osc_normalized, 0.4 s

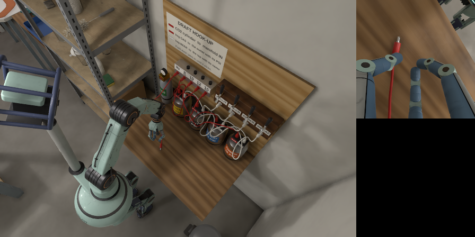R 354 28 76, -39 -18 -90, -39 92 -2, 20, tips 0 -34 146, 9 5 147, -9 5 147. Base. Camera 4 -505 1444, 36 33 -87, 68 -74 0

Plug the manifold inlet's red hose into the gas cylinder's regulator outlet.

[0.018, -0.206, -0.196, 0.088, 0.058, 0.321, 0.72, 0.000, 0.000, 0.000, 0.000, 0.000, 0.000, 0.000, 0.000, 0.000, 0.000, 0.000, 0.000]
